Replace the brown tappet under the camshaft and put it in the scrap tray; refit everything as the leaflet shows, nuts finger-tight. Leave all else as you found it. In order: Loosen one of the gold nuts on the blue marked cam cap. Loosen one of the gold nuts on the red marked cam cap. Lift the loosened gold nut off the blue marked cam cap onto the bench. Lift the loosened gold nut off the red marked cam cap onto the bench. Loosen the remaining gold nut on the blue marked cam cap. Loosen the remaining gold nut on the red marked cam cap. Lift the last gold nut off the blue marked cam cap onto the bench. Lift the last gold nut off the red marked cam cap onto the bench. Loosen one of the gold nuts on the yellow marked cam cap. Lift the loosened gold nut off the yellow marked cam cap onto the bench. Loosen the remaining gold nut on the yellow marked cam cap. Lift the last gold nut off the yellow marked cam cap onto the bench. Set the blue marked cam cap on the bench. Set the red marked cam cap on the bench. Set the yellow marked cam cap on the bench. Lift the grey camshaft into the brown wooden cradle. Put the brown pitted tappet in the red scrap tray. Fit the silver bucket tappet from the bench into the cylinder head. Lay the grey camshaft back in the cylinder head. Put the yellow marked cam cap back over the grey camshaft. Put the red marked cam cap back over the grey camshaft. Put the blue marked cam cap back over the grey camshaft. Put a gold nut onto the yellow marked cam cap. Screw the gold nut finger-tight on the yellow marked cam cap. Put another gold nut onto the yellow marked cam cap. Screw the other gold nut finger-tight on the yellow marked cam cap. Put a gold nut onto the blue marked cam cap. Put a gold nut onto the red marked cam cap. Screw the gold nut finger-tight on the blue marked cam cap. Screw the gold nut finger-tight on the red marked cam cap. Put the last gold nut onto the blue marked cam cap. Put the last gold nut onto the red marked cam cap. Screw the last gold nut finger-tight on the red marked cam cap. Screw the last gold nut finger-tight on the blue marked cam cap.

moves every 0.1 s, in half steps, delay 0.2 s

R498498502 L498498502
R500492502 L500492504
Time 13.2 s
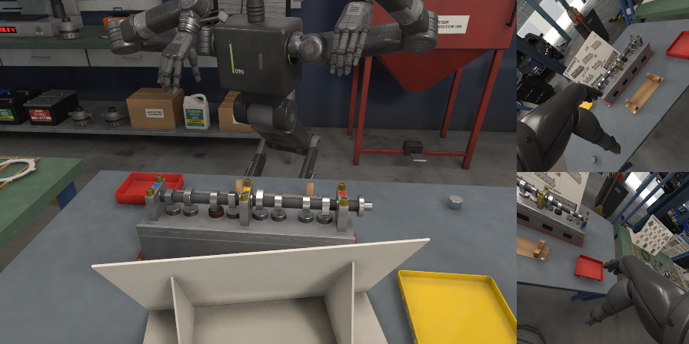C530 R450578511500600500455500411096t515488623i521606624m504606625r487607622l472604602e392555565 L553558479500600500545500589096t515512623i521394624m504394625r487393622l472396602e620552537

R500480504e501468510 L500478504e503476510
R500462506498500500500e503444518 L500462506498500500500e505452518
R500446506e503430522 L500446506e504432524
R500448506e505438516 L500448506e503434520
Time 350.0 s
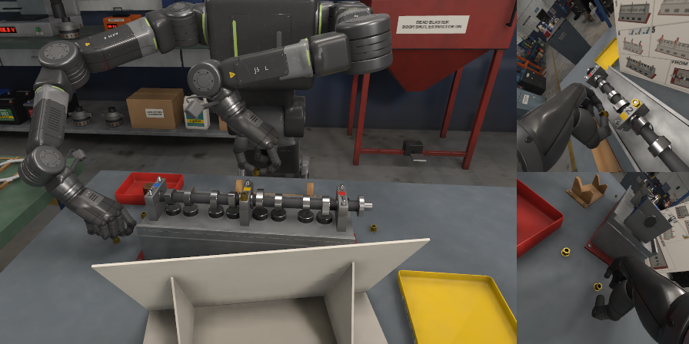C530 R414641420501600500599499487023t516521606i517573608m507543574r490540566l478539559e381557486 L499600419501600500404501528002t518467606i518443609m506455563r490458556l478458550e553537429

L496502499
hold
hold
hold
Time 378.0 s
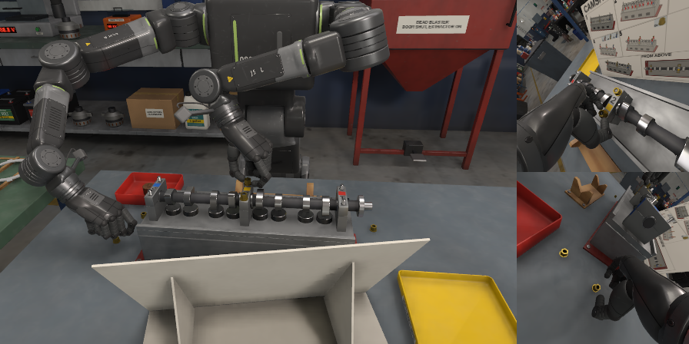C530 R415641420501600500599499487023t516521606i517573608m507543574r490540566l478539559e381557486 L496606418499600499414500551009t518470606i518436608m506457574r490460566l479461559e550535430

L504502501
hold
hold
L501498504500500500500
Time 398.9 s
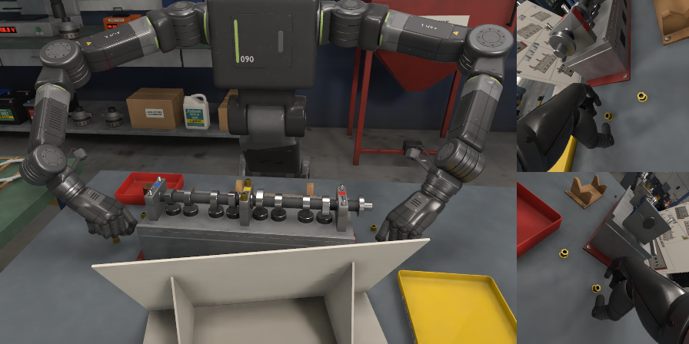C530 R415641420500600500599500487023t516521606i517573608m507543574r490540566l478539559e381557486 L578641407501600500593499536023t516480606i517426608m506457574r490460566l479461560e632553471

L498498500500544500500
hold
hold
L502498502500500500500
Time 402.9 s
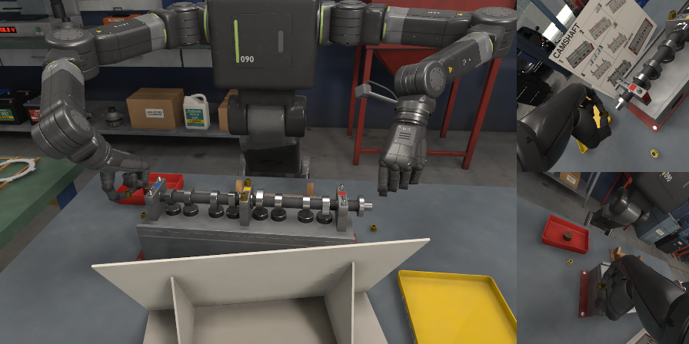C530 R432610415500600500550500587002t518533606i519557609m507545562r490543555l478542551e400545461 L564603404501600501538498592003t518467607i519443609m506455563r490457556l478458551e635542473

R535466491500430500500 L456492492500388498500
R535464491500428500500e550472469 L455492492500386498500
R531468494500434500500e547462473 L453490494500386498500
R527472494500440502500e540464480 L453490496502384498500e370492409
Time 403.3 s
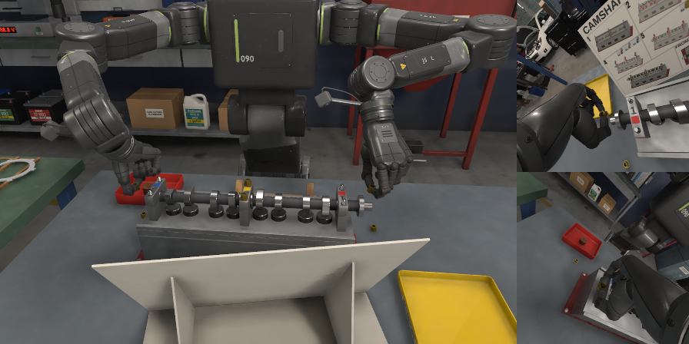C530 R439604413500600500509500600002t518533606i519557609m507545562r490543555l478542551e409541455 L556602402499600500471499596003t518467607i519443609m506455563r490457556l478458551e622543456

R520480497500454502500e529478488 L455488496502390498500e373462425
R516494498500466500500e521492491 L457488496502398498500e385442443
R506506499500482500500 L467496496502424498500e412454464
R504514501 L480504499502452500500e447472481
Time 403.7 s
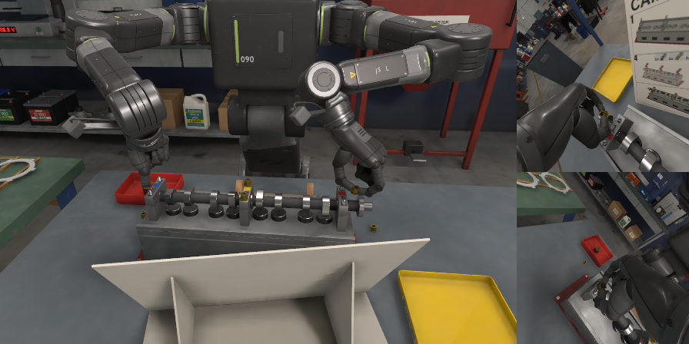C530 R445599411500600500468500595002t518533606i519557609m507545562r490543555l478542551e417534451 L547601400499600500413499549003t518467607i519443609m506455563r490457556l478458551e599542438

R501514504 L492508501500478500500e473486492
L500502502500492500500
hold
hold
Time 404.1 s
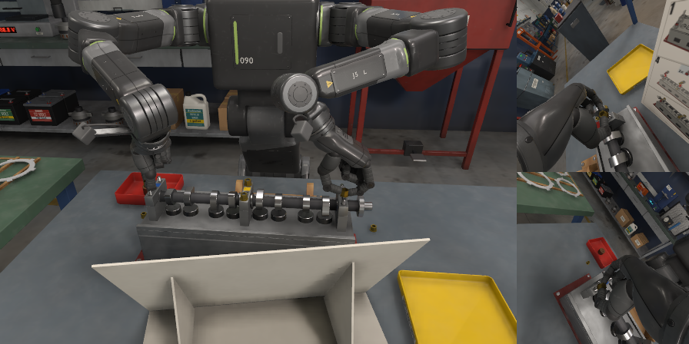C530 R445601411500600500460500592002t518533606i519557609m507545562r490543555l478542551e418535450 L543601399500600500401500513003t518467607i519443609m506455563r490457556l478458551e587536433

hold
hold
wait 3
R500506502 L498506502
R500514502 L499516504e496500499
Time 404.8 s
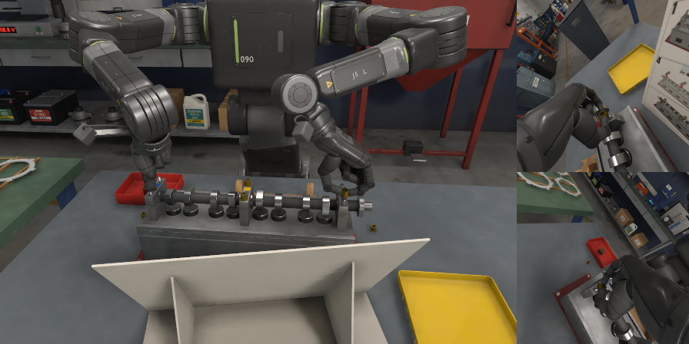C530 R445601411500600500461500592002t518533606i519557609m507545562r490543555l478542551e418535450 L543601399500600500401500512003t518467607i519443609m506455563r490457556l478458551e587535433

R500518502 L499518504e490492497
R500514502 L500512502e494490499
Le494492499
R500502502500500498500
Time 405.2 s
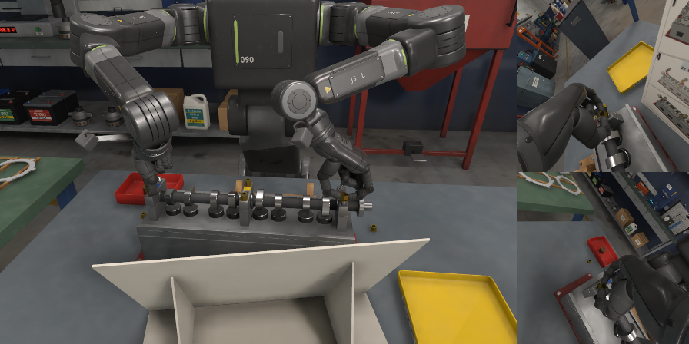C530 R445604411500600500461500592002t518533606i519557609m507545562r490543555l478542551e418537450 L543604399500600500401500512003t518467607i519443609m506455563r490457556l478458551e586535432

L498498502
hold
hold
R500498500498526500500t502506497i502491494e502500498 L500500502500524500500e503476504
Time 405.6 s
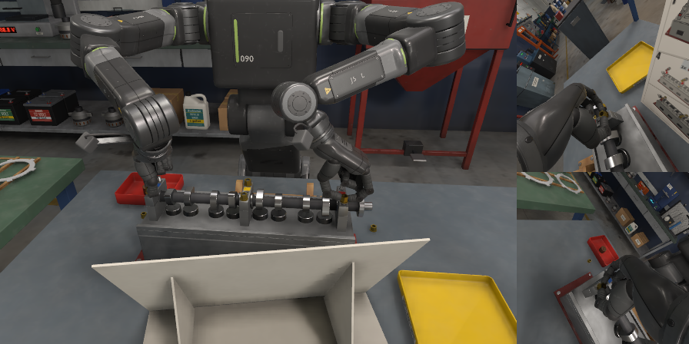C530 R446605411500600500461500592002t517534607i519557609m507545562r490543555l478542551e418537450 L543605399500600500401500512003t518467607i519443609m506455563r490457556l478458551e585534432

R500500500498554500500 L500502500500554500500
R500502498498586500500 L502500500500586500500e543466518
R500502498500608500500 L502500498500606500500
R499500496500620500500 L502500498500618500500
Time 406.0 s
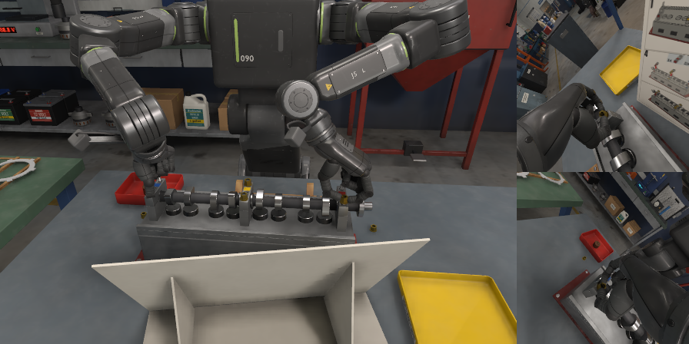C530 R446605411500600499483501598002t518533607i521557608m507545562r490543555l478542551e418537450 L543605399500600500406500535003t518467607i519443608m506455563r490457556l478458551e587531433

R497500496500622498500e431514540 L499500496500620500500
R495500497500624498500 L499500496500622502500
R495500497500624498500e412498565 L500500498500622502500
R496500499500616500500 L498500498498614502500
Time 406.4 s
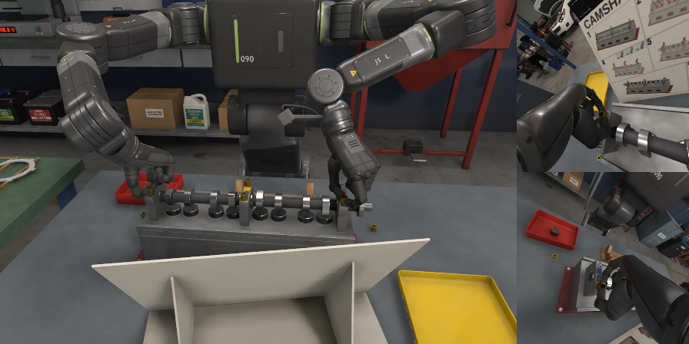C530 R446605410499600499558501581002t518533606i521557608m507545562r490543555l478542551e409541455 L543605398500600501460500592003t518467607i519443608m506455563r490457556l478458551e601527440

R494500499500610500500 L498500498500608500500e559494550
R494498501500594498500 L498500500500592500500
R494498503500578498500e453488553 L498500500500574500500
R496500503500564498500 L498500500500562502500e505482509
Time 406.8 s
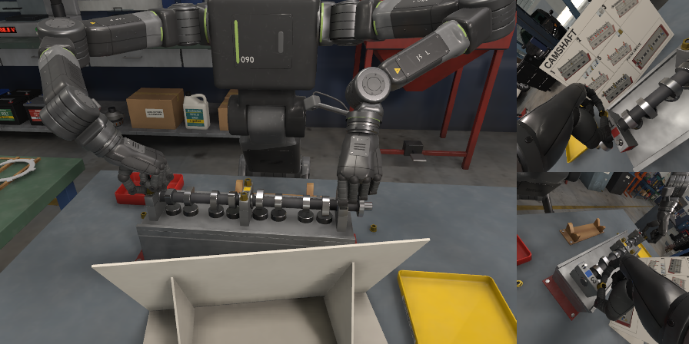C530 R446605409499600500598501518002t518533606i521557608m507545562r490543555l478542551e393540467 L543605398500600501535499594003t518467607i519443608m506455563r490457556l478458551e617527451

R496500503500558498500 L498500500500558502500
R496498503498558498500 L498500500500556500500e502506500
R496500503500558500500 L498500500500556500500
R496500503500558502500e489462522 L498500500500558500500e504522497
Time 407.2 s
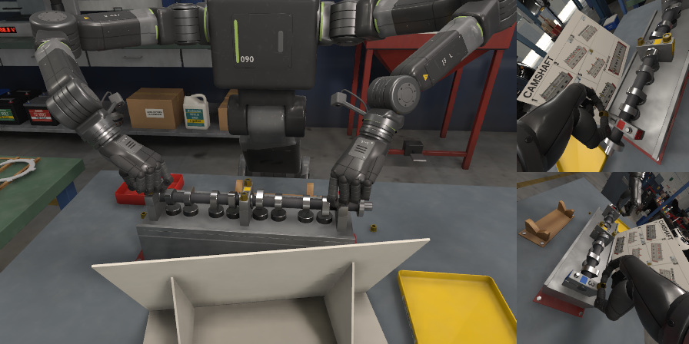C530 R445605409500600500597500475002t518533606i521557608m507545562r490543555l478542551e385538476 L543606397500600501571500570003t518467607i519443608m506455563r490457556l478458551e619524454

R497500505500558502500e496448515 L498500500498558500500e499538492
R497500505500558500500 L498500502498558500500
R497500505500558500500 L498498502500558500500
R499500504500556500500e505468503 L496498503500558500500
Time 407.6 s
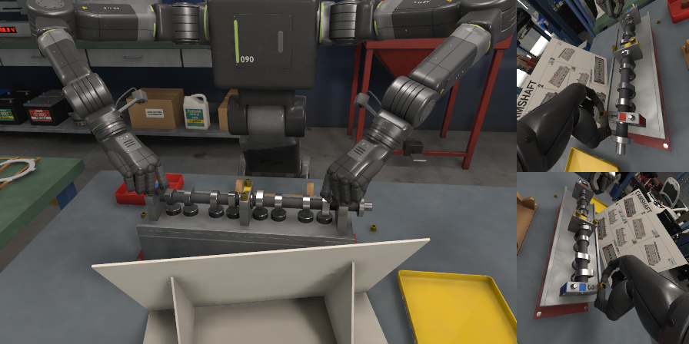C530 R445605409499600500579501439002t518534606i521557608m507545562r490543555l478542551e383531481 L542606397500600500592500538003t518467607i519443608m506455563r490457556l478458551e619529453

R499500506500558500500e497496506 L496498503500560500500
R499500506500560500500e489530508 L496498503500560500500
R499500506500570500500e490552501 L496498503500572498500
R499500506500584500500e498554488 L496498503500584498500
